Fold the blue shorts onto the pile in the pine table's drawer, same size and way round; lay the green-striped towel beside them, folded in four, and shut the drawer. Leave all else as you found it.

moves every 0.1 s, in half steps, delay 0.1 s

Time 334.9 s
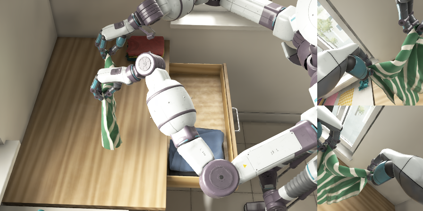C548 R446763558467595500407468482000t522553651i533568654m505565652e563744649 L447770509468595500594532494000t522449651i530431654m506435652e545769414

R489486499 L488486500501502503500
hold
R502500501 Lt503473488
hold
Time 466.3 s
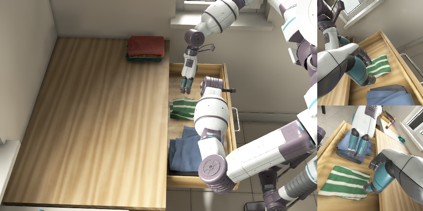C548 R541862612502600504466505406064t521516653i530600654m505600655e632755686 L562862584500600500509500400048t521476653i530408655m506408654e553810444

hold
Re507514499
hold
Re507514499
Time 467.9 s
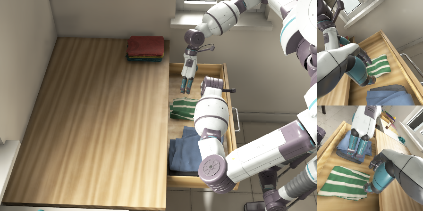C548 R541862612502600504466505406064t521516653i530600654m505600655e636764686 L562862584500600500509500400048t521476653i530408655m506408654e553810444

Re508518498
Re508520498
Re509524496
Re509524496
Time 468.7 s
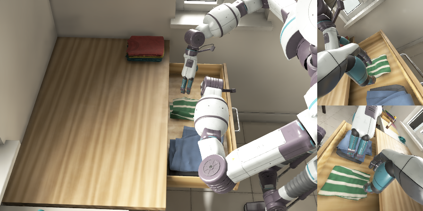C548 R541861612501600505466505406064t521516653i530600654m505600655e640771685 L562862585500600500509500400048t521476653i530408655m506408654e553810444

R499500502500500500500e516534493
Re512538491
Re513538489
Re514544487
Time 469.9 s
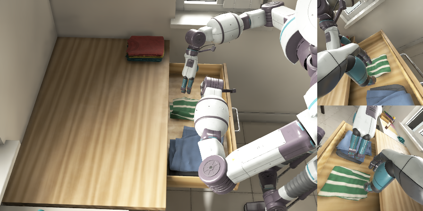C548 R542862612501600504464504407056t521520653i530597654m505596655e651795677 L562861584500600500510500400054t521479653i530405655m506405654e554810443

R533500507493514508500t500503500i500495500m500495500 L498488478500494500500t500511500i500490500m500490500
R537502507492514510500t500503500i500495500m500495500 L499490477500494500500t500511500i500489500m500490500
R539504508491516511500t500503500i500495500m500495500 L498488474500492500500t500511500i500489500m500489500
R543504510493518512500t500504500i500495500m500495500 L499488472500492500500t500511500i500489500m500489500
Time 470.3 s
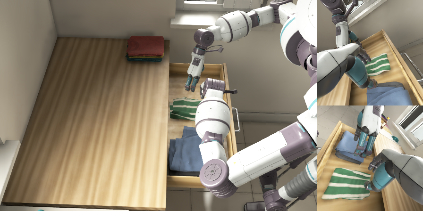C548 R548862613495600500455498411046t522524653i530590654m506590655e662790679 L562859579500600500513500401081t521493653i530391655m506391655e554810439

R547504510491518511500t500504500i500496500m500495500 L499486470500492500500t500511500i500490500m500489500e502490471
R549502511491518511500t500504500i500496500m500495500 L498486467500492500500t500511500i500490500m500490500
R552504510491520511500t500504500i500496500m500495500 L496488466498492499500t500510499i500495500m500490500
R552504510491522513500t500504500i500496500m500495500 L497490464498490499500i500495499m500493500
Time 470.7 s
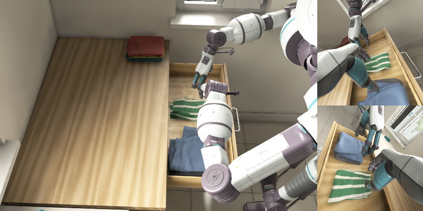C548 R557862615487599495445488417035t522529653i530585654m506584655e682795673 L561856573500600501519501402111t521507653i530376655m505377655e555809433

R556504510491522513500t500504500i500495500m500495500 L495488463499490502500
R556504510492522514500t499504500i500495500m500495500 L496486461499490502500
R560504511491524513500t499504500i500495500m500495500 L496488461500490500500i500498499
R560504511490524515500t500504500i500495500m500495500 L496488461500490500500
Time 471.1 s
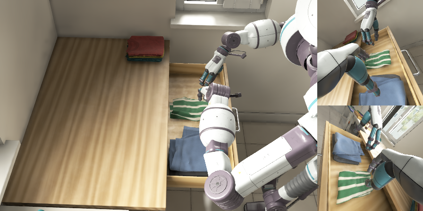C548 R568863618477597491435478428024t522533653i530579655m506577655e704801661 L561854566500600500526500403119t521513652i530371654m505370655e558809426

R562506511490524515500t500505500i500495500m500494500 L495490459500490500500
R562506511490524515500t500505500i500495500m500494500 L495490459498490499500
R563510510490524515500t500505500i500495500m500494500 L494492458498488499500
R563512510490526515500t500505500i500495500m500494500 L494490458500488500500e512488461
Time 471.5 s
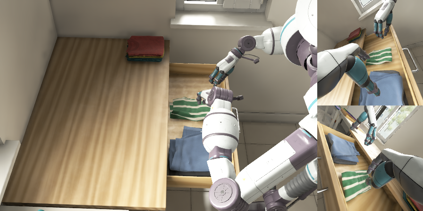C548 R579863620465593489426466442012t521539653i530573655m506570655e726805642 L560852558500600500533500406119t521513652i530375655m505370655e561808418

R561514509490526515500t500505500i500495500 L494492458500490500500e515488460
R562516507490524515500t500505500i500495500 L495492456500490500500e515488460
R559522505490524515500t500505500 L496494457498490499500e519494462
R556526506490524515500t500505500e545518369 L494494458498488499500e519492462
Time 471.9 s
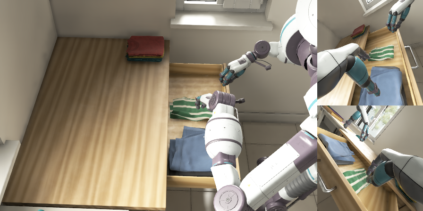C548 R592865622454588489422454458000t522545653i530567655m506564655e742808617 L559850549500600501540501408119t521513652i530375655m505370655e564806410

R552532506490524515500t500505500e533510386 L491492458500488500500
R550538505490524515500t500504499i500496499m500499499e526506395 L491494458499490502500
R546542503490524515500t501513495i499490496m501496497e512518390 L494496458499490502500
R541544500490524515500t501511496i499491497m501496498e498532380 L494496460500490500500
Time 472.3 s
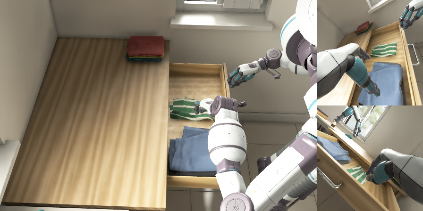C548 R602871623443582492422443475000t522549654i530565655m506564655e750810592 L557848540500600500547500412119t521513652i530375655m505370655e568804402

R535548499491524513500t501508497i500494497m500499499e488534389 L494496460500490500500
R529550498491522513500t501501500i500498499m500501501e486528410 L492494461500490500500
R521550500491520513500e486522435 L495498463498490499500
R516550500491520511500t500501499e483520447 L494498465498492499500
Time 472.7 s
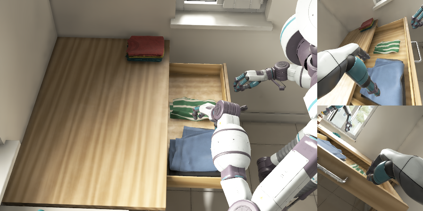C548 R609880623434575496425434492000t521551653i530565655m506562653e748816570 L556847532500600501553501415119t521513652i530375655m505370655e573803394

R509548500493516508500i500498499e486516472 L493496467500492500500
R504546500e492510502 L493498467500492500500
R497542501e498504529 L495500468500492500500
R496540500e499502536 L495498472500492500500
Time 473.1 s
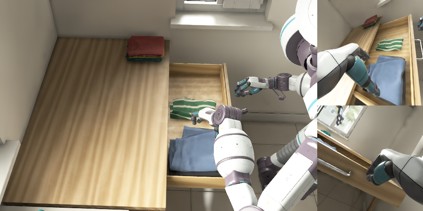C548 R611889623429570500430429503000t521550652i530565654m506563654e745820564 L555847525500600500558500419119t521513652i530375655m505370655e577801388

R493538501e498502537 L496498475500492500500
R493534501e495506529 L496500475498494499500
R491530500 L496500477498496499500
R492526498 L497500480500496500500
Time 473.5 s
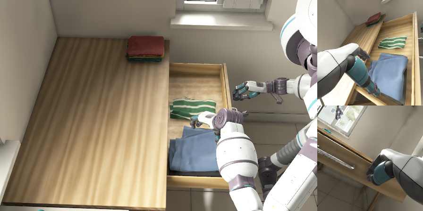C548 R610897623429571500429429503000t521550652i530565654m506563654e745821571 L554847520500600500562500422119t521513652i530375655m505370655e581799383

R494518499 L496498486
R497508501 L499500493500498500500
hold
Rt501503500i500497500
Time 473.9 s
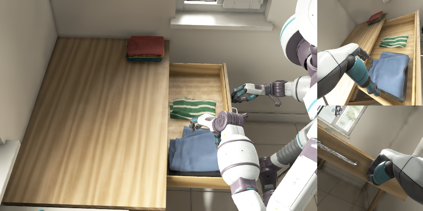C548 R609901623429571500429429503000t521550652i530565654m506563654e743823571 L553846517500600500564500423119t521513652i530375655m505370655e582798381

hold
Ri500497499
hold
hold
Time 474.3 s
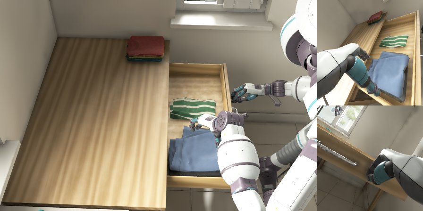C548 R609901623429571500429429503000t521550653i530564655m506563654e743823571 L554847517500600500564500423119t521513652i530375655m505370655e582798381

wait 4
Rt500502499i500498499
hold
hold
R496500500499500502500
R491500500t501502500
R486502501501500503500
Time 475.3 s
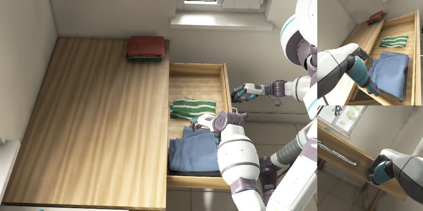C548 R608901623429571500429429503000t521550653i530565654m506563654e742824571 L554847517500600500564500423119t521513652i530375655m505370655e582798381

R484502500501500503500i499497499
R484502500500500504500
R484500500
R483500502500500504500e490510506
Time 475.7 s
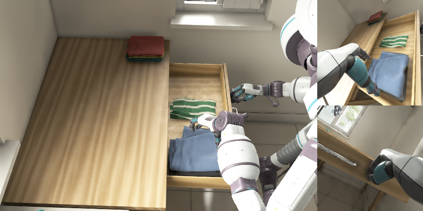C548 R605901623428569500431428503000t521550653i530565655m506562654e740826570 L554847517500600500564500423119t521513652i530375655m505370655e582798381

R477500501t501503499
R472502501500500504500
R465504501500500504500m499505502
R461504501500498504500
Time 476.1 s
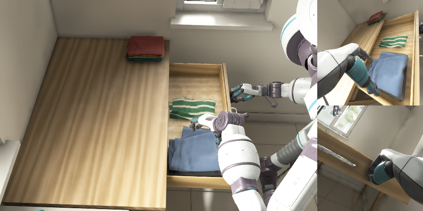C548 R603901623426567501433426503000t521549653i530564654m507558652e738828570 L554846517500600500564500423119t521513652i530375655m505370655e582798381

R458504502500498504500t500503499
R455504503499498506500i500499500
R452504503499500506500e469528510
R451504502499500506500e468528512
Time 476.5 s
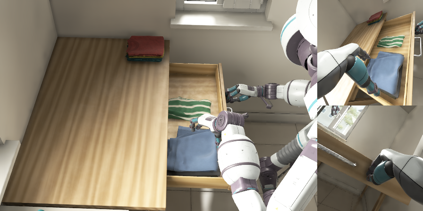C548 R596901623423563500437423503000t521548653i530563654m506558652e733833570 L554846517500600500564500423119t521513652i530375655m505370655e582798381

R451504502501500507500e466528508
R451504502501500507500
R451504502501500507500
R451504502499500506500
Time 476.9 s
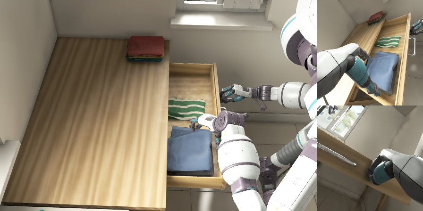C548 R588901624419559500441419503000t521548653i530562654m506559652e727838570 L554846517500600500564500423119t521513652i530375655m505370655e582798381

R451504502501500507500t500503499i501501500
R451504502501498507500
R452504501500498509500e463526509
R452504501498500508500e463526509
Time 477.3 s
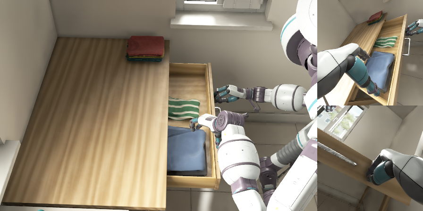C548 R580901624416555500445416503000t521548653i530562654m506559652e720843570 L554846517500600500564500423119t521513652i530375655m505370655e583798381

R450504500499500506500i500502501
R450504500501500507500t500502499
R450504500501500507500
R453504502501500507500i500503501
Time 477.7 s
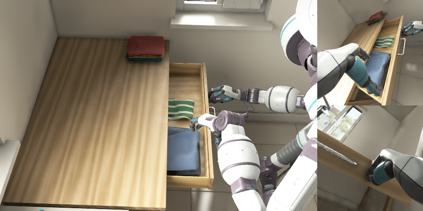C548 R573902624413550500450413503000t520547653i530561653m506560652e713848571 L554846517500600500564500423119t521513652i530375655m505370655e582798381

R456504501501500507500
R461504501i501503501e467516509
R465504501500500504500
R470504500
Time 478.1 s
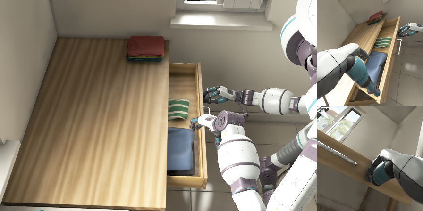C548 R566902625411546500454411503000t520547653i530561653m506562653e706852570 L554846517500600500564500423119t521513652i530375655m505370655e582798381

R476504498501500503500i500504501
hold
R488502498
hold
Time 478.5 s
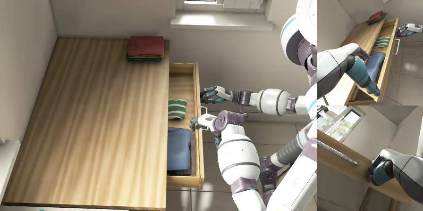C548 R563902625410544500456410503000t520547653i530561653m506562653e704853571 L554846517500600500564500423119t521513652i530375655m505370655e582798381

hold
hold
hold
Rt500502499
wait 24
Rt501502499
hold
hold
hold
hold
hold
hold
hold
hold
hold
hold
hold
hold
hold
hold
hold
hold
hold
hold
hold
hold
R485502498499500502500
R479502500
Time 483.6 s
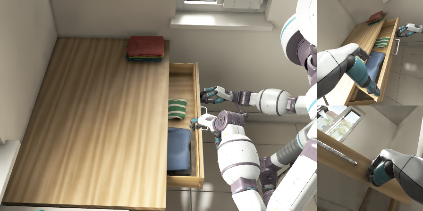C548 R563902625410544500456410503000t520547652i530561653m506562653e704853571 L554846517500600500564500423119t521513652i530375655m505370655e582798381

R473504499501500503500
R468504500500498504500i501504502
R463504500500498504500
R459504500499500506500e465514510
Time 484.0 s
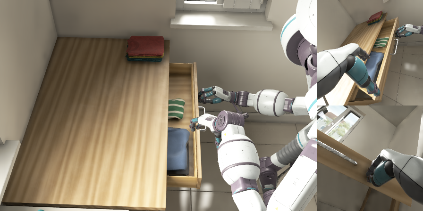C548 R559902625409541500459409503000t520547652i530561653m506562653e700854571 L554846517500600500564500423119t521513652i530375655m505370655e582798381

R453504499501500507500e464514516
R450504500501500507500e461516517
R448504499501500507500e455516512
R450504500501500507500
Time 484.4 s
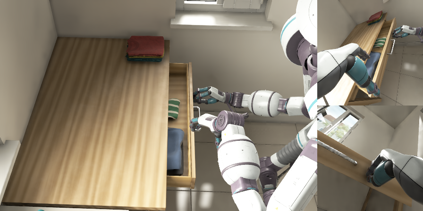C548 R552902625407537500463407503000t520547652i530561653m506562653e694857573 L554846517500600500564500423119t521513652i530375655m505370655e582798381

R450504500501500507500
R450506500501500507500
R450506500500500509500
R448504499500500509500
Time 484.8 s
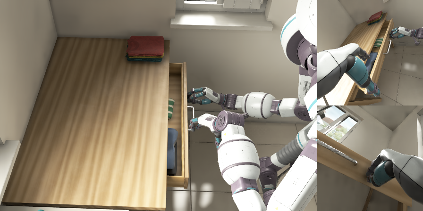C548 R544903626405532500468405503000t520547652i530561653m506562653e686860574 L554846517500600500564500423119t521513652i530375655m505370655e582798381

R448504499499500506500e451512510
R448504499499500506500e454510513
R451504498e454510509
R451502498501500503500e451510498
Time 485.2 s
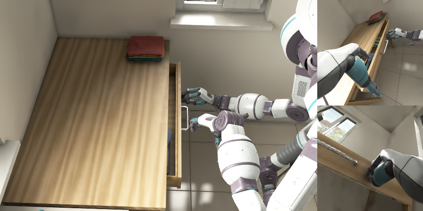C548 R536903626403526500474404504000t520547652i530561653m506562653e677862575 L554846517500600500564500423119t521513652i530374655m505370655e582798381

R448502499e452508496
R448502499
R448500499
R451502498
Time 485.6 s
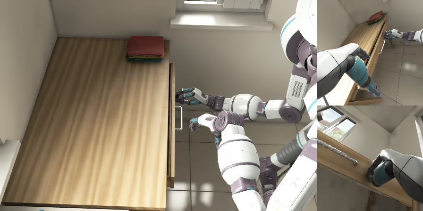C548 R528903626403525500475403503000t520547652i530561653m506563654e668863575 L554846517500600500564500423119t521513652i530374655m505370655e582798381

R449500497
R449500497
R451500498
R455502498
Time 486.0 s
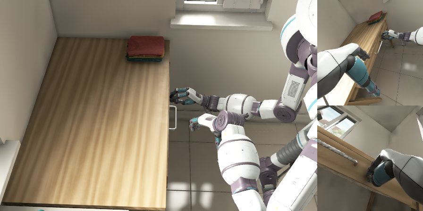C548 R520903626403525500475403504000t520547652i530561653m506562653e661864575 L554846517500600500564500423119t521513652i530374655m505370655e582798381

R461502497e472500514
R465502497e476500514
R467500498e476500510
R470500497
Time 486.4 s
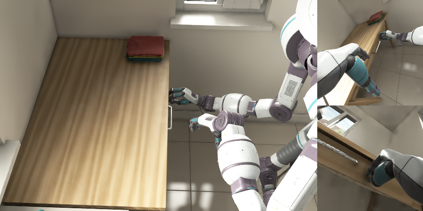C548 R514903627403525500475403503000t520547652i530561653m506562653e657864578 L554846517500600500564500423119t521513652i530374655m505370655e582798381

R471500498
R474500497
R476500498
R479502497
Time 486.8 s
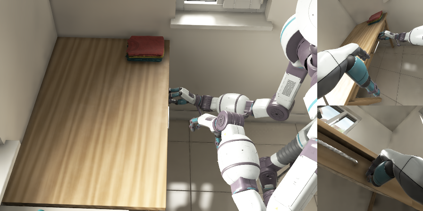C548 R511903627403526500474403503000t520547652i530561653m506562653e653864578 L554846517500600500564500423119t521513652i530374655m505370655e582798381

R480502498
R481500497
R481500497
R481500497
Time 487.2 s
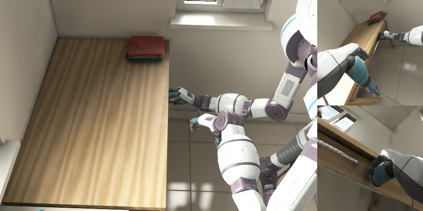C548 R509903627403526500475403503000t520547652i530560653m506562653e651864578 L554846517500600500564500423119t521513652i530374655m505370655e582798381

hold
R483502498t500502499
Ri501506502
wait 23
Ri501507502
hold
hold
Rt500502500i501506503
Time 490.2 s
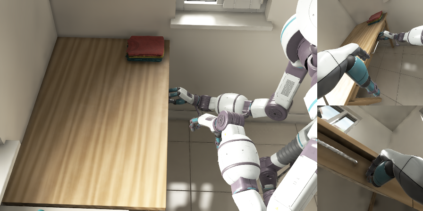C548 R509903627403525501475403503000t519546652i530560652m506561653e651864578 L554846517500600500564500423119t521513652i530374655m505370655e582798381

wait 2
Rt501502499
R489504496
R497502496
R509502496
R520500497
R529498498t502513496i500495498m501497498
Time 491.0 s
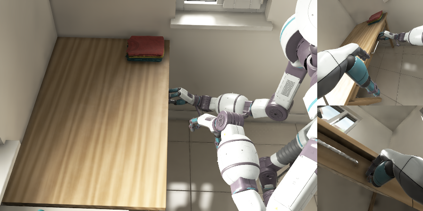C548 R510903626403526500474403503000t520547651i531564654m506563654e652864578 L553847517500600500564500423119t521513652i530374655m505370655e582798381

R538496498t503524491i499485493m501493496
R542494498t504528488i498482491m501491495e542498498
R542494498t503519492i498487494m500494497
R544492499t502509497i496497499m500501500
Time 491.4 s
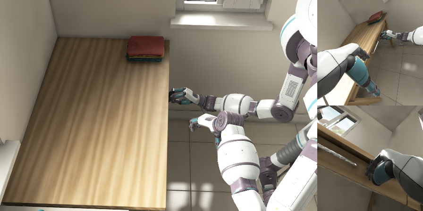C548 R517902626403526500474403503000t521557649i536558651m506562653e658864576 L554847517500600500564500423119t521513652i530374655m505370655e582798381

R545490497t500479505i497523507m499527506
R548486497501500498500t496441506i499556505m498557504
R548482497500498496500t497435503i501560501m499559500
R550482496500500491500t501451496i499541496m501538496e570490497
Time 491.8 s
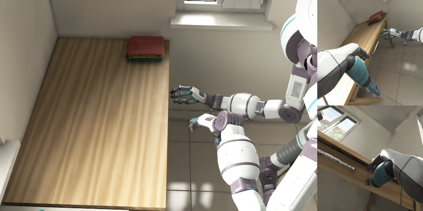C548 R527900625404527500473404503063t518519657i534599659m504604659e667863574 L554847517500600500564500423119t521513652i530374655m505370655e583798381

R550478496500500488500t504477494i497522494m501516496e578486500 L500500500
R550474496499500486500t503490498i497510497
R549470498500500484500i498505498
R548470497500500484500t501499500
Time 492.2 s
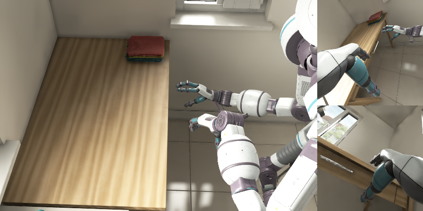C548 R537896625407536500464407503119t520485651i531630654m505630655e682861574 L554847517500600500564500423119t521513652i530374655m505370655e582798381

R546468496500500484500t501501500
R546466496500500484500e577468522
R545466497502500485500t500501500i500499500e577464531
R543464496502498485500i499499501e573462533
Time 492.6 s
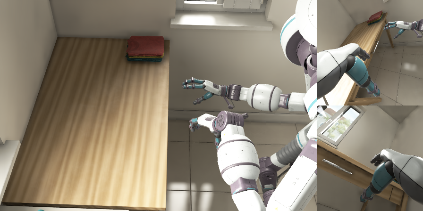C548 R547890624412547500453412504119t521486651i531631653m505630654e698855576 L554847517500600500564500423119t521513652i530374655m505370655e582798381

R540464497499498486500e569462536
R539462496499500486500e566458541
R535464494499500486500
R532462495501500487500
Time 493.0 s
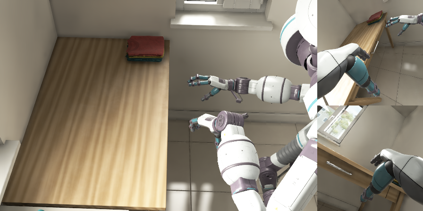C548 R555883623418557500444418504119t521486651i530630653m505630654e713847584 L554847517500600500564500423119t521513652i530374655m505370655e582798381

R531466497501500487500
R529466498501500487500
R525466496500500488500
R523468496500500491500
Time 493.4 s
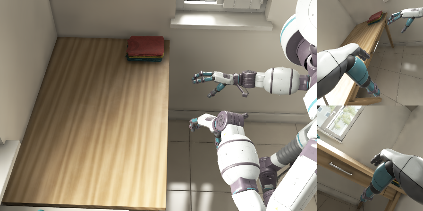C548 R561876623424564500436424503119t521486651i530630653m505630654e724837595 L554847517500600500564500423119t521513652i530373655m505370655e582798381

R521472495500500491500e530460541
R517474498500498491500e525460546
R516476500500498491500e521458548
R511484501e514468537
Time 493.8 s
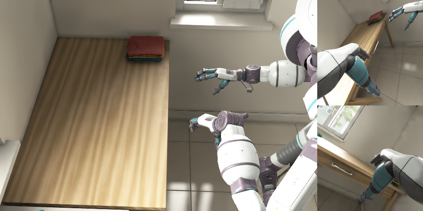C548 R565871622428569500431428503119t521486651i530630653m505630654e730828605 L554847517500600500564500423119t521513652i530373655m505370655e582798381

R507494499e508484518
Re503498504
hold
R498498499
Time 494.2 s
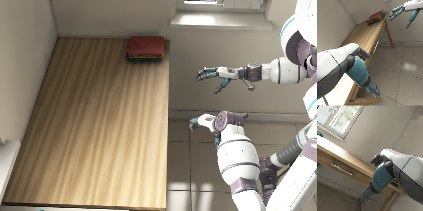C548 R567869622429571500429429503119t521486651i530630653m505630654e732824610 L554847517500600500564500423119t521513652i530373655m505370655e582798381

hold
hold
hold
hold
